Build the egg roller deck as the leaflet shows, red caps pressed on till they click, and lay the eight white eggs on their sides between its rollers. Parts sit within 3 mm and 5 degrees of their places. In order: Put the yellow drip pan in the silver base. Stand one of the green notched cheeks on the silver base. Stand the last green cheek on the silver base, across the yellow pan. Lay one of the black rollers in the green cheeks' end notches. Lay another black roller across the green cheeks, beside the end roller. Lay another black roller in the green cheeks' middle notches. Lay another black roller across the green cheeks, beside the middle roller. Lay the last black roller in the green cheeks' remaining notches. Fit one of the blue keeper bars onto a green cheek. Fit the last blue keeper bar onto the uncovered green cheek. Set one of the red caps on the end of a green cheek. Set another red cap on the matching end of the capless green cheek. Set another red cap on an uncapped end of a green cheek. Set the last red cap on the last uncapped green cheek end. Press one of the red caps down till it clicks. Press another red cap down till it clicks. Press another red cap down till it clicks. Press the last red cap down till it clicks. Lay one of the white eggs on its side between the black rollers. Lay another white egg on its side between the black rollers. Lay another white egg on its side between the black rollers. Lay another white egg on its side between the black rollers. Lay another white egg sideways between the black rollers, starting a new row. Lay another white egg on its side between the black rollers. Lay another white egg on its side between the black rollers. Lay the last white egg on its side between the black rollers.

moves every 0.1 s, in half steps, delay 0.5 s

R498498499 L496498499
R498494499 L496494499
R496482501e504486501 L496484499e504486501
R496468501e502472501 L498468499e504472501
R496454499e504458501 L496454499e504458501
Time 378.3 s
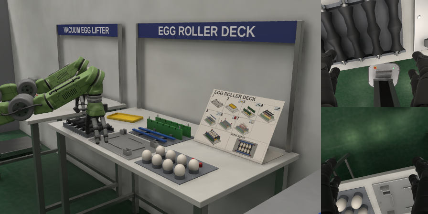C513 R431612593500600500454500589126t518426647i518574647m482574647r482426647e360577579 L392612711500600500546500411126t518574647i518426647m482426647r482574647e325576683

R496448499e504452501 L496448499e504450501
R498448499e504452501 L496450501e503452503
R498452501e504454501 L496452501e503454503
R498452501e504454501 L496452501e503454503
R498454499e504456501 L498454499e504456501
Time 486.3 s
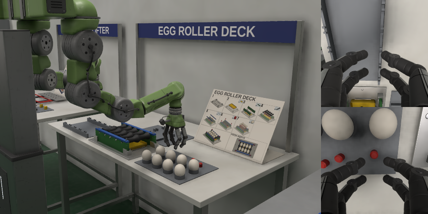C513 R517632622500600500435500576030t518477646i518523647m482523647r482477647e457577573 L400611744500600499577501564022t518518647i518481647m482481647r482519646e378562672

hold
hold
L501498496
R501498498 L504498495
hold
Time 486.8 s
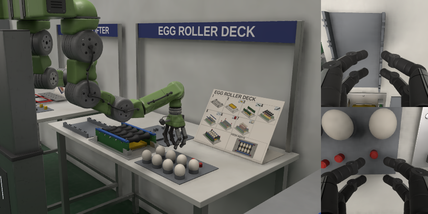C513 R517632622500600500435500576030t518477646i518523647m482523647r482477647e457577573 L396611748500600500577500564022t518518647i518481647m482481647r482519646e376561674

hold
hold
R499514496
R497528495
R497534495
R499532498
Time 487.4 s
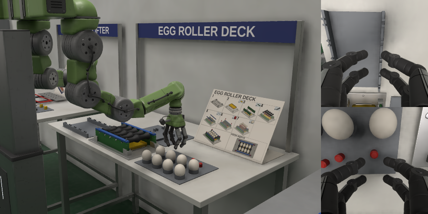C513 R517632622500600500435500576030t518477646i518523647m482523647r482477647e457577573 L397611748500600500577500564022t518518647i518481647m482481647r482519646e377561674

R501528498
R501520498
hold
R499502496
hold
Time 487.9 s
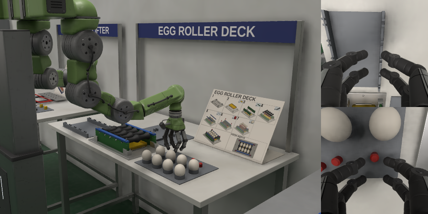C513 R517637621500600500435500576030t518477646i518523647m482523647r482477647e457579572 L397611748500600500577500564022t518518647i518481647m482481647r482519646e377561674

hold
R498498499t500502500i500497500m500497500r500503500
Rt500508500i500491500m500491500r500509500
Rt500504500i500497500m500497500r500503500
Rt500504499i500493498m500493498r500507498
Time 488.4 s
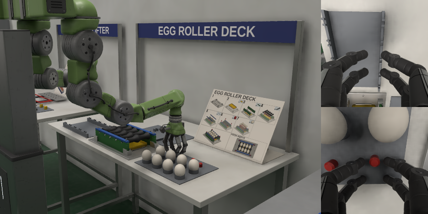C513 R517641621500600500435500576030t518477646i518523647m482523647r482477647e457580572 L397611748500600500577500564022t518518647i518481647m482481647r482519646e377561674

Rt500501500i500498500m500498500r500502500
R501494498t500504500i500496500m500496500r500504500
R499474498t500503501i500497501m500497501r500503501
R499454498t500501500i500499500m500496500r500504500
R496440499t500503498i500493497m500495498r500505498
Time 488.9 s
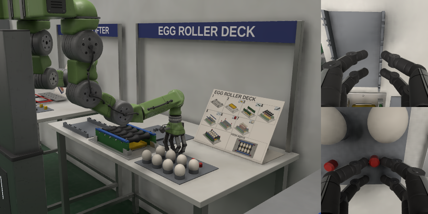C513 R517641621500600500435500576019t518482646i518518646m482518646r482482646e457580572 L397611748500600500577500564022t518518647i518481647m482481647r482519646e377561674

R492436498t500507496i500487494m500490495r500510495
R475432499t500511496i500483493m500487494r500513494
R454434500500502500500t500511496i500485494
R429442503t500511496i500485494
R408452503
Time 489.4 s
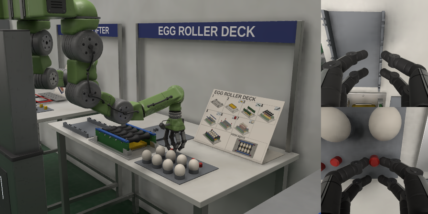C513 R516633621500600500435500576015t518484647i518515647m482512646r482488646e457578572 L397611748500600500577500564022t518518647i518481647m482481647r482519646e377561674

R395464504m500493497
R393478503
R391490505
R391496505
R395502504
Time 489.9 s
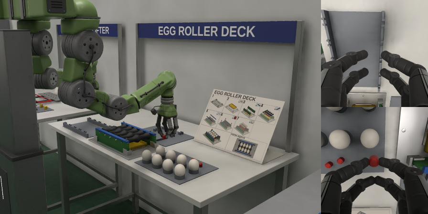C513 R503617622501600501436500577013t518485646i518514646m482506643r482494643e449575569 L397611748500600500577500564022t518518647i518481647m482481647r482519646e377561674

R404506502
R425512500
R449516498
R476512497
R492504498
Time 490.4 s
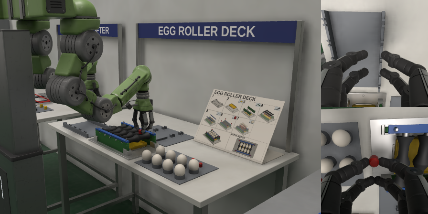C513 R475614624502600500436501577012t518485646i518514646m482506643r482494643e436576561 L397611748500600500577500564022t518518647i518481647m482481647r482519646e377561674

hold
hold
R499508498
R499518498
R499522498502500501500
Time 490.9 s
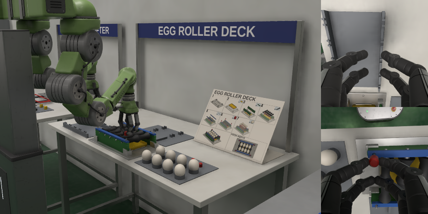C513 R463617625501600500436500577012t518485646i518514646m482506643r482494643e433578557 L397611748500600500577500564022t518518647i518481647m482481647r482519646e377561674

R501522498
R501518498
R499512496
R499506496
R499502498
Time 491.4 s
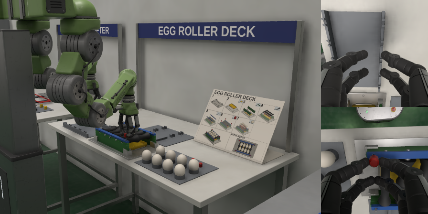C513 R463620625500600500436500577012t518485646i518514646m482506643r482494643e433580557 L397611748500600500577500564022t518518647i518481647m482481647r482519646e377561674

hold
hold
Rt500509497i500489497m500495498r500506498
Rt500503499i500496499m500498499r500502499
Rt500499500i500501500m500501500r500499500
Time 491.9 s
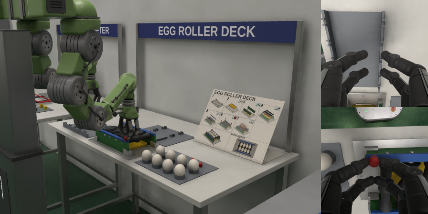C513 R463623625500600501436499577012t518485646i518514646m482506643r482494643e432582557 L397611748500600500577500564022t518518647i518481647m482481647r482519646e377561674

Rt500499500m500501500
Rt500498500i500502500m500502500r500498500
Rt500498500i500502500m500502500r500498500
Rt500494500i500506500m500508501r500492501
Rt500494500i500507500m500512502r500488502
Rt500496500m500512502r500488502
Rm500509502r500491502
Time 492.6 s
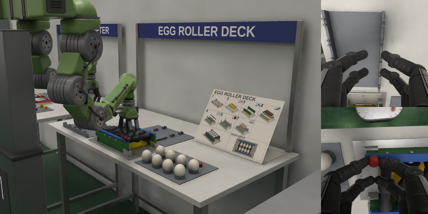C513 R463623625500600501436500577017t518482646i518516646m482508643r482492643e432582557 L397611748500600500577500564022t518518647i518481647m482481647r482519646e377561674

R501496496
R501478496
R505460495
R529460485r500499500
R558472473m500501500
R584488461
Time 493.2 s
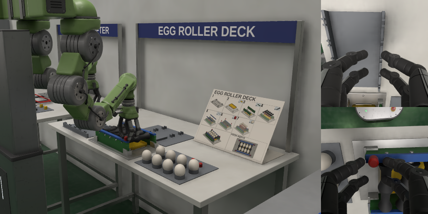C513 R463623625500600501436499577030t518477646i518523646m482521646r482479646e432582557 L397611748500600500577500564022t518518647i518481647m482481647r482519646e377561674

R599500457e519480507 Le502502501
R606508455
R604512454
R604512454
R604510454 L499498498
